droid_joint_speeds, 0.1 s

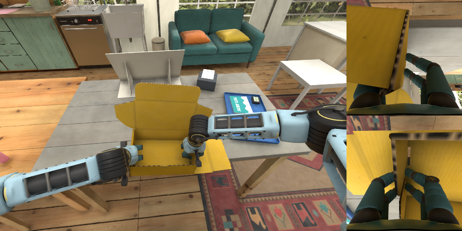R joints 81 36 -108 103 -114 67 165, 466 -120 802, 18 0 -98, 1 100 0, 0, tips 19 -7 131, 19 7 130, -19 8 131, -19 -7 131. L joints 52 47 -82 126 -160 80 170, 464 126 855, 62 -1 -79, 2 100 1, 3, tips 19 8 128, 19 -11 128, -19 -14 130, -19 5 127. Torso joints 689. Base. Head -6 46. Camera 133 -7 1390, 69 -7 -72, -10 -99 0

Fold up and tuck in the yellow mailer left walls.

[0.00, 0.00, 0.00, 0.00, 0.00, 0.00, 0.00, 1.00, 0.000, 0.000, 0.000, 0.000, 0.000, 0.000, 0.010, 0.009, 0.006, 0.010, -0.004, 0.010, -0.01, -0.01, -0.01, -0.01, -0.02, -0.01, 0.00, 1.00, 0.000, 0.000, 0.000, 0.000, 0.000, 0.000, 0.000, 0.000, 0.000, 0.000, 0.000, 0.000, 0.000, 0.000, 0.000, 0.00, 0.00, 0.00]
